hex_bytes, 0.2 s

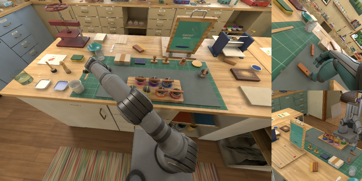R -190 507 480, 0 100 0, 21 0 98, 27, tips 12 20 105, 20 60 105, 5 59 105. Base. Head 6 54. Camera 572, 0 81 58, 100 0 0

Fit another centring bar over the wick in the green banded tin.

8067FE8288027F77F5AA8800800800800800800800800800800800800800800
